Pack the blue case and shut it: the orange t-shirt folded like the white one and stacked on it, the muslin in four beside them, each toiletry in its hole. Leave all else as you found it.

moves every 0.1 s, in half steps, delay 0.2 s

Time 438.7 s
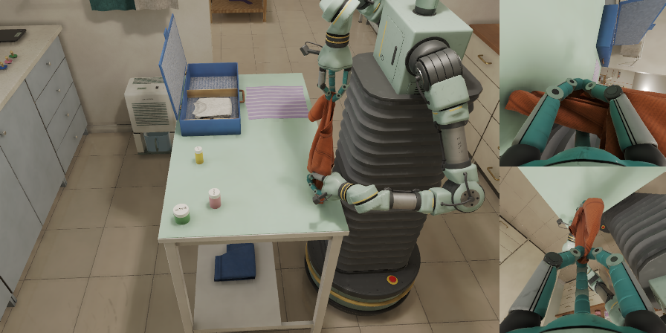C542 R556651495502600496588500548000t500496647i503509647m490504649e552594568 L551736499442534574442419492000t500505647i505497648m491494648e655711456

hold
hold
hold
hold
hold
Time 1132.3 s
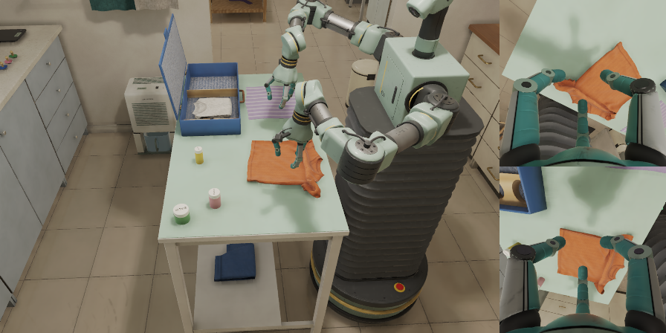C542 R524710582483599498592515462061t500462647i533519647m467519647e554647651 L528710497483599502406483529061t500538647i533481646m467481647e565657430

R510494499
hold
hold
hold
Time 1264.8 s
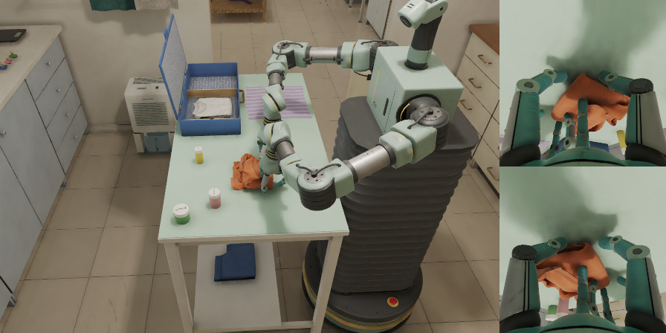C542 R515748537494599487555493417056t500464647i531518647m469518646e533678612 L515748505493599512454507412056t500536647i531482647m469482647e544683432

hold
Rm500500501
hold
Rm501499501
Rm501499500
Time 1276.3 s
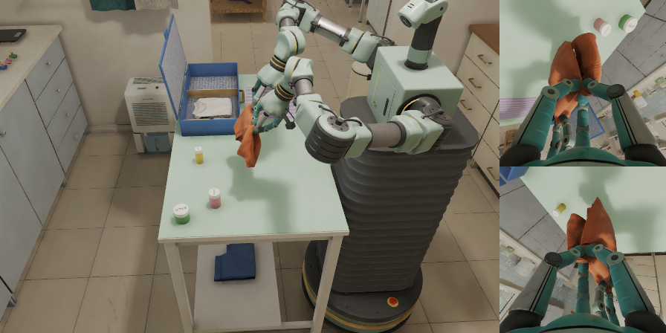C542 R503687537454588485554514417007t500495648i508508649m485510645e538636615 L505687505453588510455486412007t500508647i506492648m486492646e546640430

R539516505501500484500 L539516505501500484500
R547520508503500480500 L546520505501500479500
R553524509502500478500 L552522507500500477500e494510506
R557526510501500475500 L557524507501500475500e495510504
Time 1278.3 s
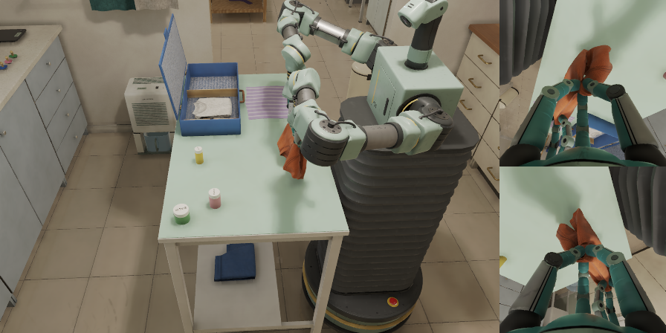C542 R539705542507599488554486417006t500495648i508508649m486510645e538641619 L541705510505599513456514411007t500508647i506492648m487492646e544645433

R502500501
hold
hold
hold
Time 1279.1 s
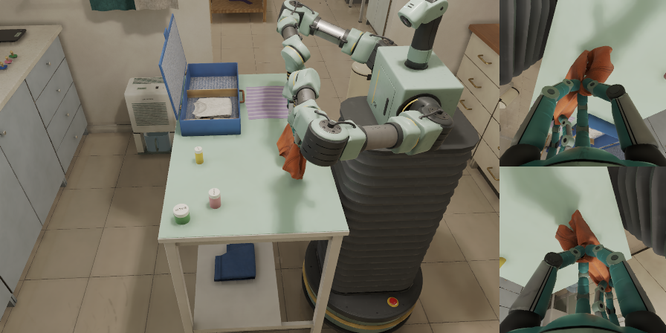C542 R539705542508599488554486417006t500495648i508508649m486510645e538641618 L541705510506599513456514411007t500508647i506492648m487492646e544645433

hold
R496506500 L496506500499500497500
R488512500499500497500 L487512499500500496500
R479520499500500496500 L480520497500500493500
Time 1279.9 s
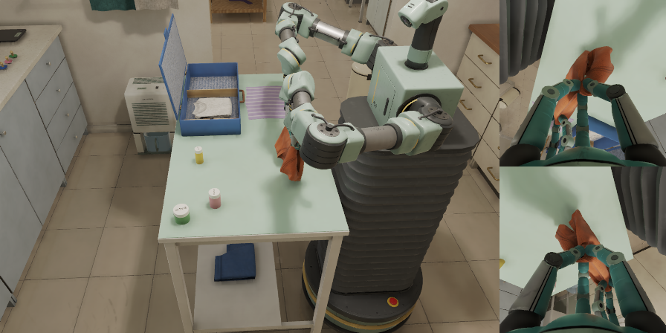C542 R536707541510599488553485417006t500495648i508508649m486510645e537644618 L538707509509599513456515412007t500508647i506492648m487492646e543648433

R463526498501500494500 L464528497501500494500
R462528497 L462530497500500496500
R457530497500500496500 L458530495500500496500
R454530498500500496500 L455530496
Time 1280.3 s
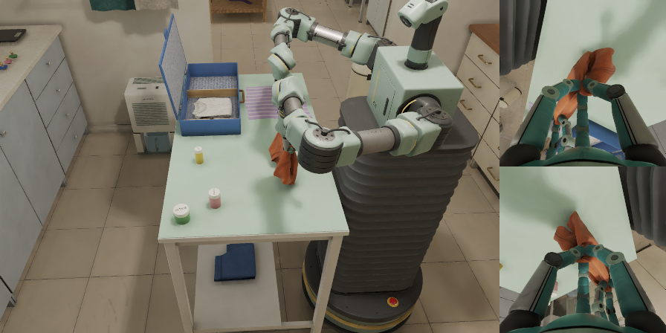C542 R531712541514598488552483417006t500495648i508508649m486510645e535648617 L532712509513598513457517412007t500508647i506492648m487492646e542652434

R452532498 L453530496500500496500
R449532499 L450532497
R449534499 L448534496
R447536498500500500500 L448536496
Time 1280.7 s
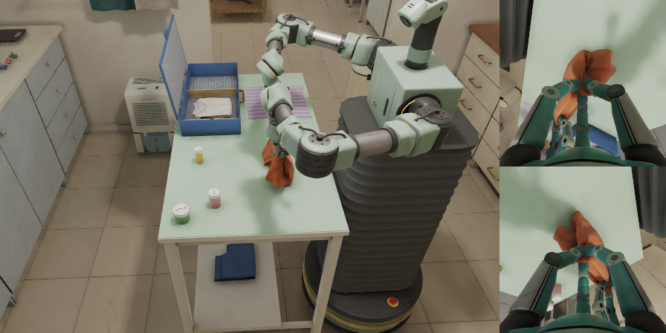C542 R523716541517598489552481417006t500495648i508508649m486510645e534653615 L525717509515598513457518412007t500508647i506492648m487492646e541657435

R447538498 L448538496
R448540496 L448538496499500502500
R448540496501500503500 L448540496
R447540498 L448540496500500504500
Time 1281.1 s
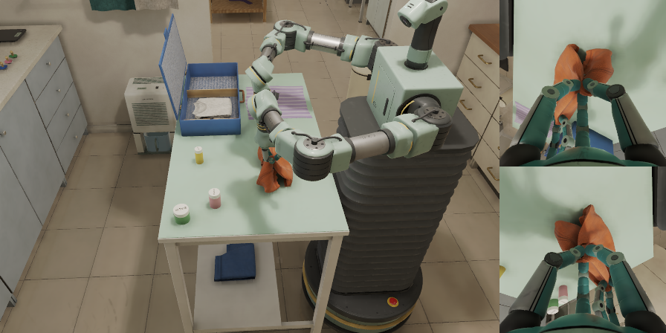C542 R515722540517598489552481417006t500495648i508508649m486510645e532658612 L516722508516598513457519412007t500508647i506492648m487492646e539662438

R447540498500500504500 L448540496
R447538498 L447538495500500504500
R449536499500500504500 L447538495
R447534498 L447534495500500504500
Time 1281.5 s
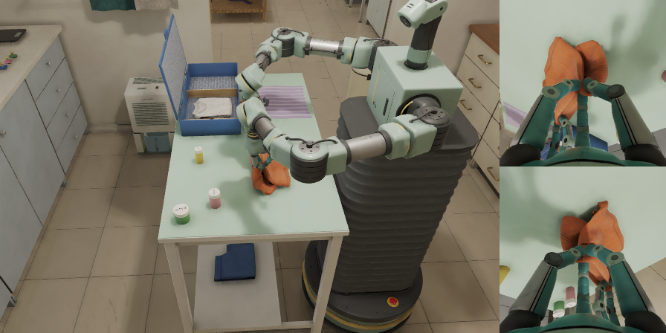C542 R506729540517598489552482417006t500495648i508508649m486510645e531663608 L508729508515598513457518412007t500508647i506492648m487492646e538667441

R450532497500500504500 L449532494500500504500
R449528499500500507500 L451528495499500506500
R452526498 L451526495499500506500
R452522498500500507500 L453524496500500507500
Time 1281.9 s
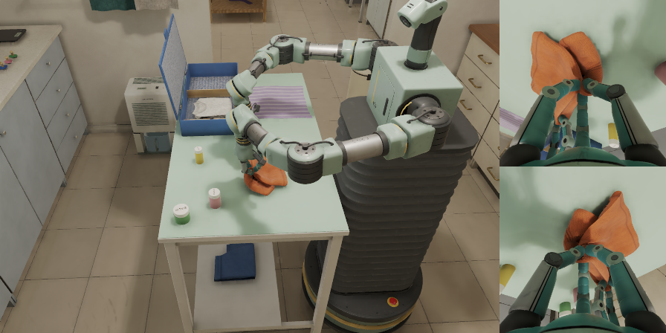C542 R497734539515598488552482417006t500495648i508508649m486510645e529668603 L499735507514598513457518412007t500508647i506492648m487492646e536672446

R452522498500500507500 L453522496499500509500
R454520498500500507500 L454520495
R456518499500500507500 L455518496497500508500
R459516498500500507500 L458516495499498506500
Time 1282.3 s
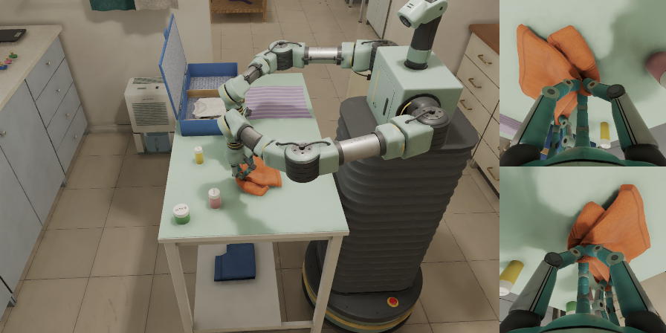C542 R488738539512599488553484417006t500495648i508508649m486510645e528671598 L490739507510599513456516412007t500508647i506492648m487492646e535675450

R461514499500500507500 L462514497500500507500
R463514498500500507500 L463512496500500507500
R467510500 L467510496
R478508501500500504500 L478506498
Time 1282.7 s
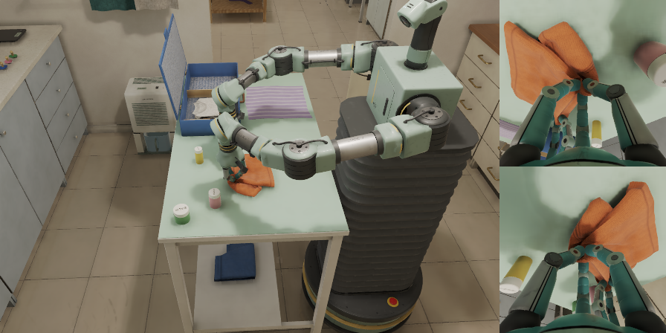C542 R481741538509599488553485417006t500496648i508508649m486510645e528674593 L483742506507599513456514412007t500508647i506492648m487492646e534677456

L489504498
hold
hold
hold
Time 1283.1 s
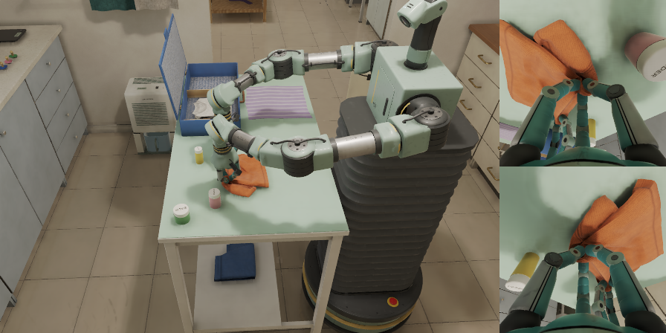C542 R476743538506599488554486417006t500496648i508508649m486510645e528675590 L478743506505599513455514412007t500508647i506492648m487492646e534678460

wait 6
Ri487489492 Lt500491495
Rt500502497i494493494m501498498 Lt500499497i496507495m503502497
R504496500t500486499i508501497m494502500 L504496498t500512499i510499498m494497499
Rt500477499i517507498m489505501 Lt500521500i519493499m488494501
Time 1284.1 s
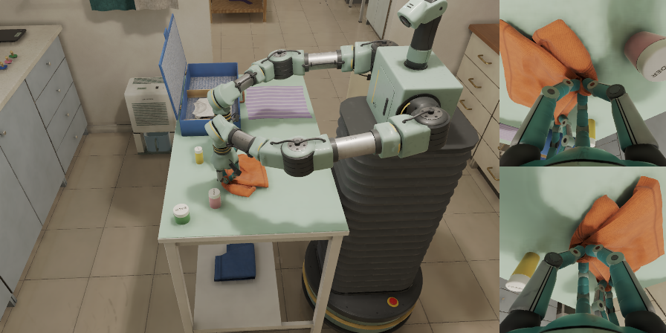C542 R476743538506599488554487417006t500495647i508508649m486510645e528676590 L478743506505599513455514412007t500508647i506492648m487492646e534678460

Rt500476500i519509500m489505502 Lt500520500i520491500m487493501
Rt500486500i513507501 Lt500512500m491495501
Ri505503500 Lt500504500i506497501
Li501499500m499500500
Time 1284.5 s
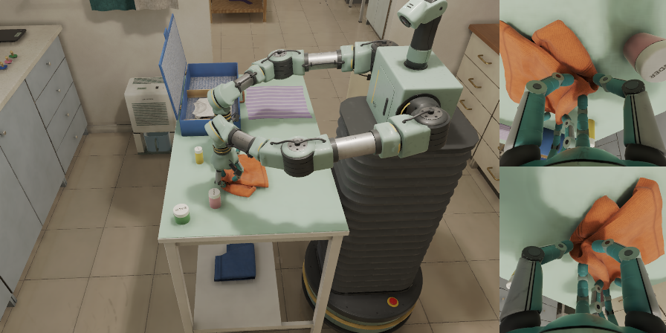C542 R476743538506599488554487417040t500472646i524514647m476514646e528675590 L478743506505599512455513412040t500529647i523486646m476486646e534678460

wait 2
L504496500
hold
R504496500
L506496499
hold
R504496500
L504496500
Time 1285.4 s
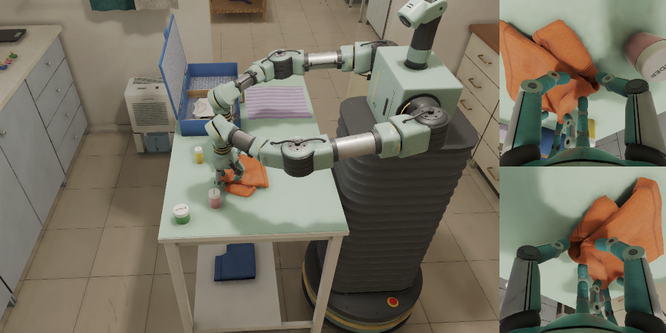C542 R476743538506599488554487417045t500469647i526515646m474515647e528675590 L478743506505599513455513412045t500531647i526485646m473485646e534678459

R504496500
L506496501
R504496500
hold
R504496500
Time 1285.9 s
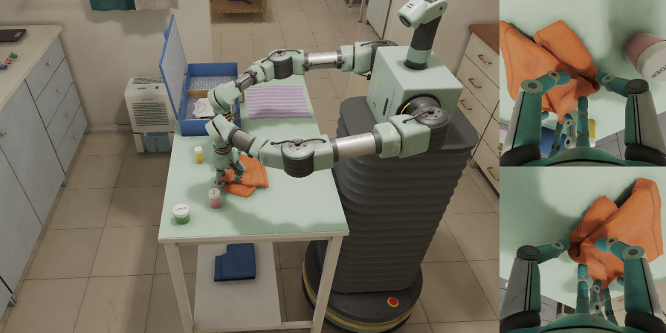C542 R476743538506599488554487417045t500469647i526515646m474515647e528675590 L478743506505599513455513412045t500531647i526485646m473485646e534678459

hold
L504496500
R504496500
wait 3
R503490502 L503490499
R503484502 L504482498
R504474500 L506474499
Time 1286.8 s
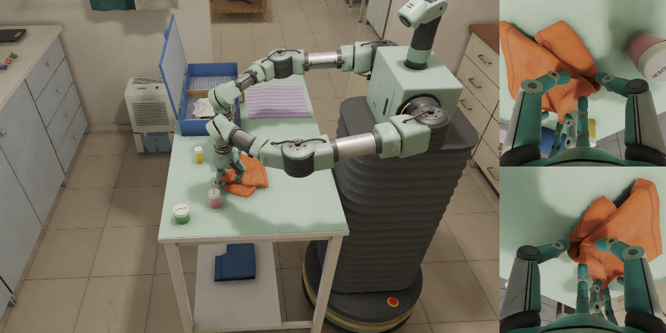C542 R477743538506599488554487417045t500469647i526515646m473515647e528675590 L478743506505599513455513412045t500531647i526485646m473485646e534678459

R506468501 L507468500
R508464503 L508464498
R510460504 L508460498499500502500
R512460503 L512460496
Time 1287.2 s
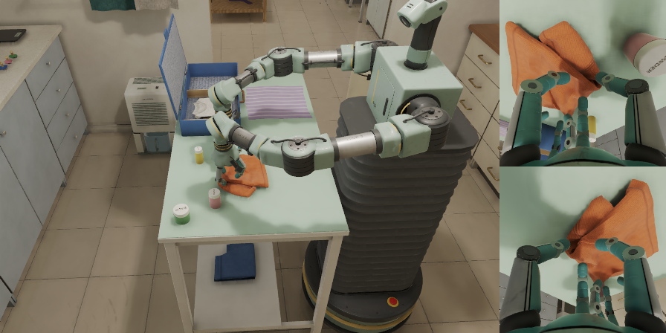C542 R477739538506599488554487417045t500469647i526515646m473515647e528674591 L479739506505599513455513412045t500531647i526485646m473485646e534676458

R518458504501500503500 L518460497501500503500
R530458509500500504500 L531458496500500504500
R544458513500500507500 L545458495499500506500
R561460515 L564460493499500506500
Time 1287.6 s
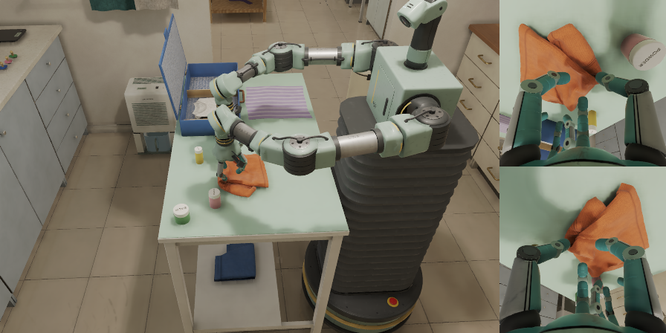C542 R479733539505599488554487417045t500469647i526515646m473515647e528670594 L480733506504599512455513412045t500531647i526485646m473485646e534673455

R575460519500500507500 L577462494500500507500
R586466521 L587464493
R591468524500500504500 L594468493501500506500
R592472522500500504500 L592470492
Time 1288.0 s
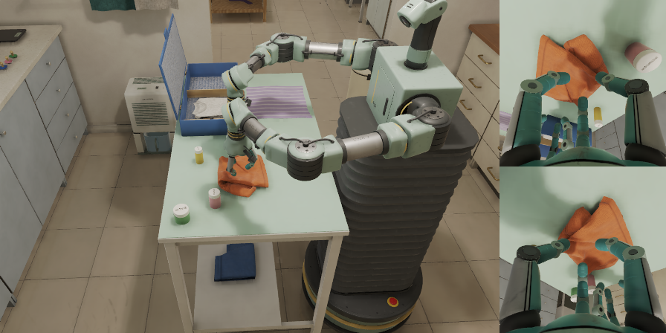C542 R488727541501599488554489417045t500469647i526515646m473515647e529665604 L490727505499599512455510411045t500531647i526485646m473485646e536669446

R588474522 L590476492500500504500
R578480518501498503500 L580480493
R566484515499498502500 L568484493
R545490511 L545488495500500500500
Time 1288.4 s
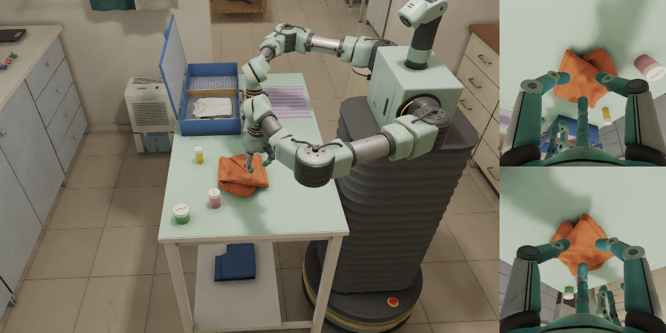C542 R502723545498599488554491417045t500469647i526515646m473515647e533661615 L504723503496599512454509411045t500531647i526485646m473485646e540665435

R525494506500500500500 L525494497
hold
L504498500
hold
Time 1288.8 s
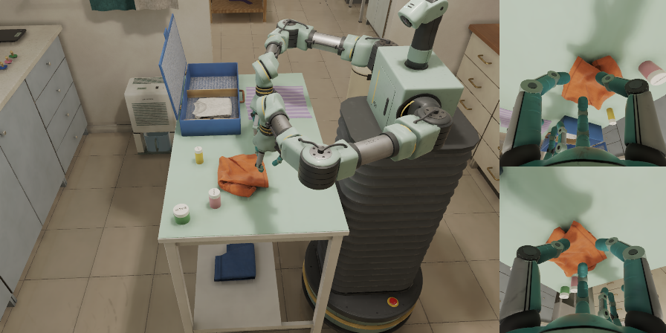C542 R509721547497599487555491417045t500469647i526515646m473515647e535659620 L511721502496599512454509411045t500531647i526485646m473485646e542662431

hold
R499508502500504500500 L505508503500496500500
R497520505500508500500 L506520506500492500500
R493534507500514500500 L507534507500488500500
R490544508500516500500 L508542510500484500500
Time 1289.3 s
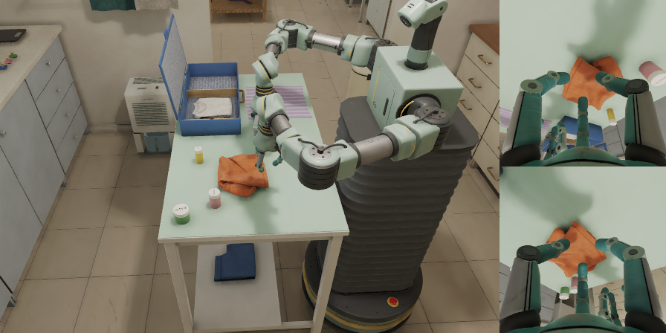C542 R509722547497599488555491417045t500469647i526515646m473515647e535659620 L511722503496599512455509411045t500531647i526485646m473485646e542662431

R489550507499520502500 L508550510499480502500
R489556507499522502500 L510556511499478502500
R490558508501526503500 L508558510499476502500
R491558506502526501500 L508558510500474500500
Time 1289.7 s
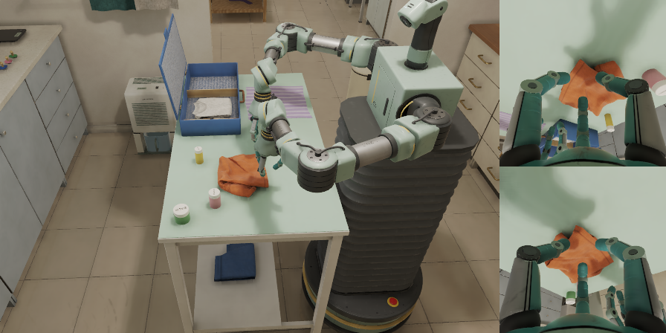C542 R507728548496599488548491412045t500469647i526515646m473515647e535663620 L512728504495599511462509408045t500531647i526485646m473485646e542666432

R495556504500520500500 L505556508500478500500
R497552501500514500500 L504554505500484500500
R498548499 L502548504
R499542497 L502544504
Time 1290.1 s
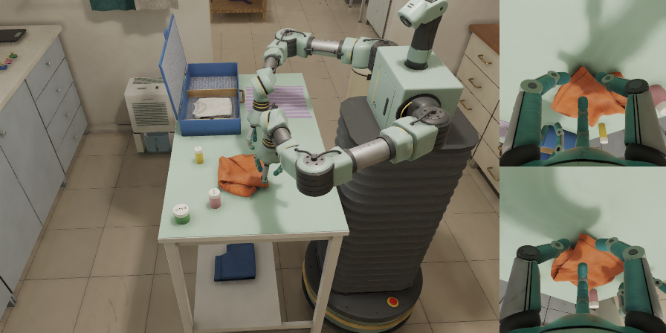C542 R505738549494599489535492407045t500469647i526515646m473515647e535669620 L513738505493599510475508403045t500531647i526485646m473485646e541672434

R502536497 L501536503
R502530497 L501532503
R502524497 L500524500
R501518498 L502518501
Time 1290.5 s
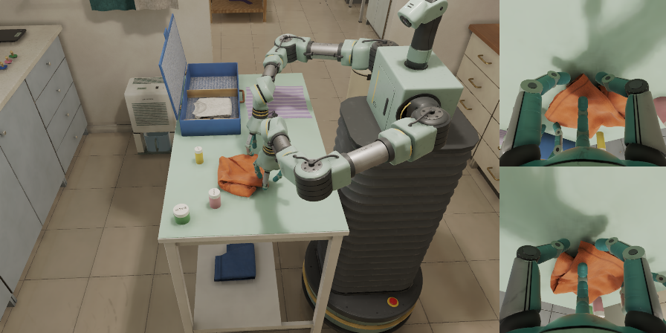C542 R505746549494599489532492406045t500469647i526515646m473515647e535674619 L513746506493599510479508403045t500531647i526485646m473485646e541677435

L500510500
R503504499
hold
hold
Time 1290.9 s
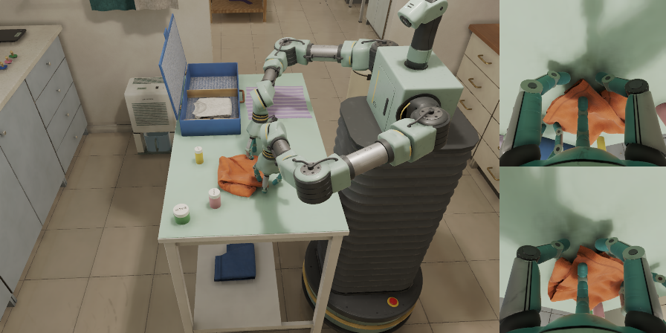C542 R505750548494599489532492406045t500469647i526515646m473515647e535677618 L513750506493599510479508403045t500531647i526485646m473485646e541680436

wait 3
Rt500504500i497498500m504498500 Lt500495500i497502500m503501500
Rt500505500i496498500 Li496502500m504502500
Rt500505500i496498500m505497500 Lt500495500i496502500
Rt500505500i496498500m505497500 Lt500495500i496502500m504502500
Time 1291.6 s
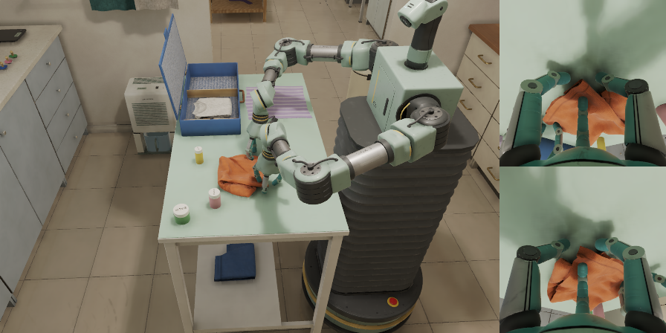C542 R505750548494599489532492406044t500470647i526515646m474515647e535677618 L513750506493599510479508403044t500530647i526485646m474485646e541680436

Rt500505500i496497500m505497500 Lt500495500i496502500m504502500
Rt500505500i496497500m505497500 Lt500495500i496503500m504502500
Rt500505500i496497500m505497500 Lt500495500i496503500m504502500
Rt500505500i496498500m505497500 Lt500495500i496503500m504502500
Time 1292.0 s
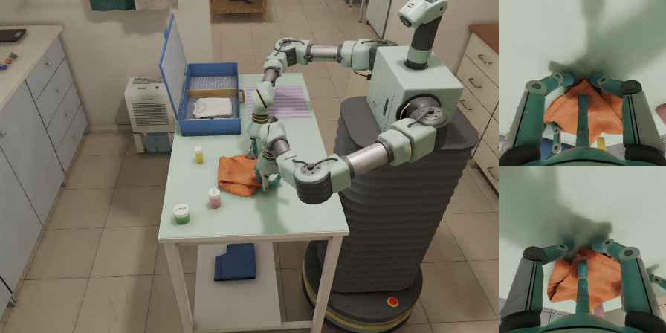C542 R505750548494599489532492406031t500477647i521512647m480512647e535677618 L513750506493599510479508403032t500523647i521488646m478487646e541680436

Rt500505500i496498500m505497500 Lt500495500i496502500m504502500
Rt500505500i496498500m505497500 Lt500495500i496502500m504502500
Rt500505500i496498500m505497500 Lt500495500i496502500m504503500
Rt500505500i496498500m505497499 Lt500495500i496502500m504503500
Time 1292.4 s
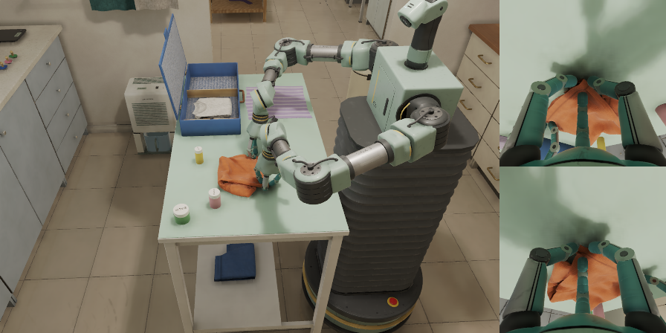C542 R505750548494599489532492406019t500483647i516509647m485508647e535677618 L513750506493599510479508403021t500517647i516491646m483490646e541680436

Rt500505500i495497500m506497499 Lt500495500i496503500m504503500
Rt500505500i495497500m505497500 Lt500495500i496503500m505503500
Rt500505500i495497500m505497500 Lt500495500i495503500m505503500
Rt500505500i495497500m505497500 Lt500494500i495503500m505503500
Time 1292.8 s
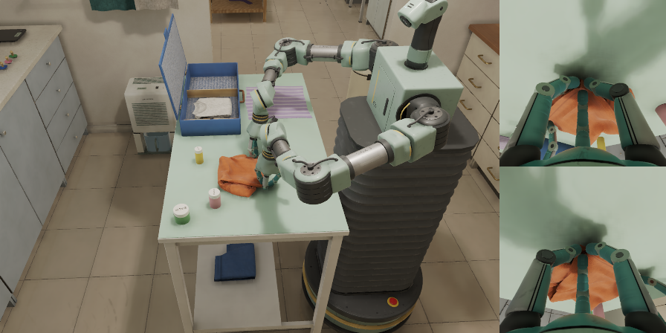C542 R505750548494599489532492406007t500490647i512507647m491505647e535677618 L513750506493599510479508403010t500510647i512493647m487492647e541680436

Rt500505500i495497500m506496499 Lt500494499i494503499m506504499
Rt500506499i494497499m507495498 Lt500493499i493504499m506504499
Rt500507499i493496499 Lt500497498i497503498m507505498
Rt500506497i494496497m507495496 Lt500493496i493505496m507504496
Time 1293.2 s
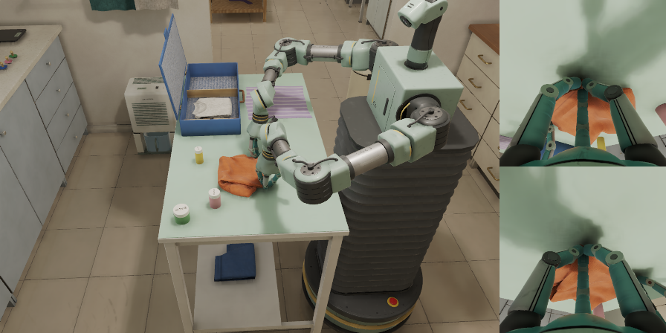C542 R505750548494599489532492406000t500493648i508505648m494505649e535677618 L513750506493599510479508403004t500507648i509494648m490494648e541680436

Rt500510495i489493494m512492493 Lt500489494i488508493m511507493
Rt500513493i485491490m516489490 Lt500486493i485509491m514509491
hold
Ri486491491 Lm514509492
hold
hold
hold
R501498498
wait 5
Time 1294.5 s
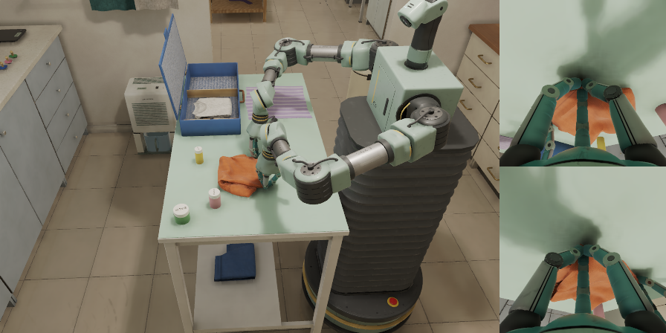C542 R505750548494599489532492406000t500494649i506504649m495504649e535677618 L513750506493599510479508403002t500507648i508494648m491494648e541680436

hold
R502492501 L500492500
R500484500 L500486500
R497474501 L497476501
R496468500 L496468500
R494462499 L494460499
R493460500 L494458499
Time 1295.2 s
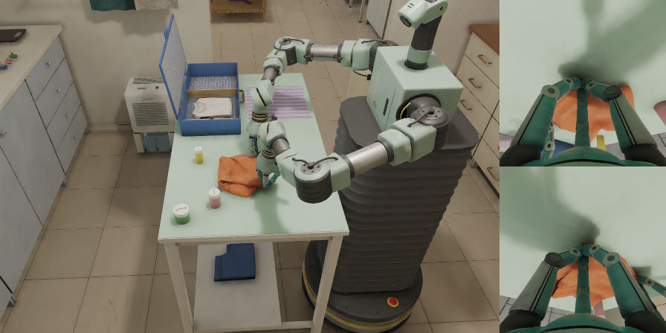C542 R504748548494599489532492406000t500494649i506504649m495504649e535676618 L512748506493599510479508403002t500507648i508494648m491494648e541679436

R493458500 L494458499
R494460499 L493460500
R496466500t500502498i497498498m502498497 L494466499
R496472500t500501498i498499498 L496472500
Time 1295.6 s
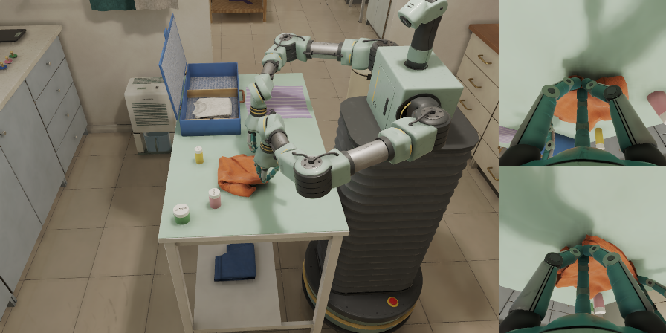C542 R503742548494599489532492406000t500494649i506504649m495504649e535672618 L511742506493599510479508403002t500507648i508494648m491494648e541675436

R498482499m502498497 L498482499
Rt500503498i496498497m504497497
Rt500505497i494496496m506496496
Ri493496496m507496496
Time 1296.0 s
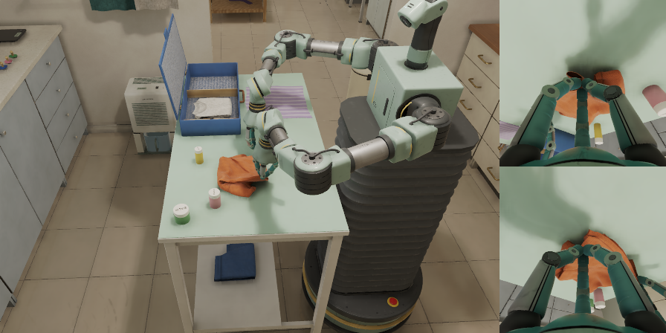C542 R502738548494599489532492406000t500493648i507504648m493505648e534669618 L510738506493599510479508403002t500507648i508494648m491494648e540671436

Rt500506497i493496496
Rm507496496
hold
Rt500505497
Rt500502498i496498497m504497497
R506496499t500489500i507505499m492504499
R507498497t500479500i520512500m480511500
R509498494t500475500i523514500m477514500
R509500494t500481500
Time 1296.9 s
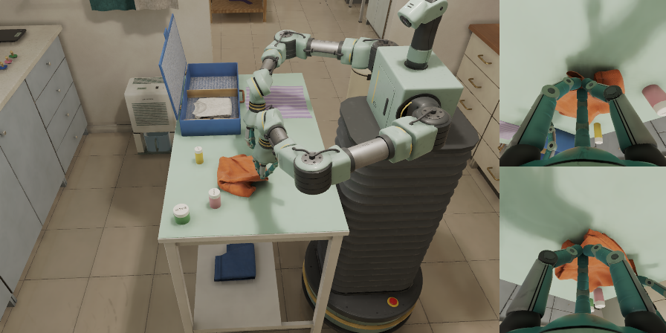C542 R502738548494599489532492406007t500488647i509506646m491506647e534669618 L510738506493599510479508403002t500507648i508494648m491494648e540671436

R510500492m491505499
R511502493i504502500
R511504493i501500500
R511506493
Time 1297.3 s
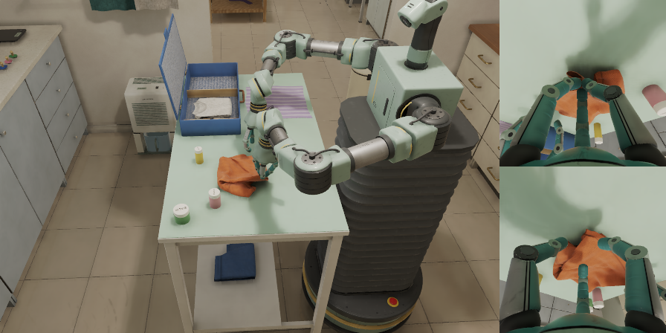C542 R503738547494599489532492406054t500465647i530518647m471518647e534669617 L510738506493599510479508403002t500507648i508494648m491494648e540671436

R510506492t500501500
R510508492
R507510493
R506512494
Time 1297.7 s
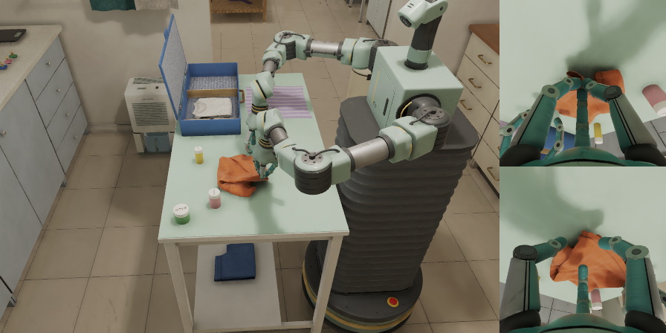C542 R504739546494599489532492406054t500465647i530518647m470518646e534669617 L510738506493599510479508403002t500507648i508494648m492494648e540671436

R505512496
R503516495
R503518495
R502522497
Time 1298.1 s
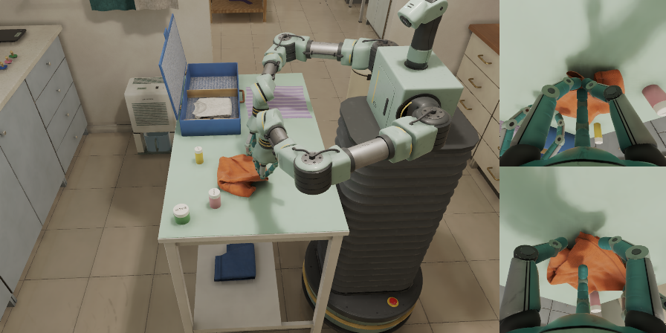C542 R505742545494599489532492406054t500465647i530518647m470518646e534671616 L510738506493599510479508403002t500507648i508494648m492494648e540671436

R502524497
R503524499
R503524499
R503520499
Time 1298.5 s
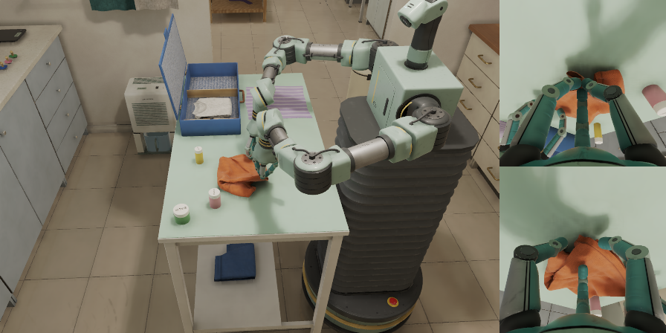C542 R505746544494599489532492406054t500465647i530518647m470518646e534673615 L510738506493599510479508403002t500507648i508494648m492494648e540671436

R503518499
R503512499
R503506499
hold
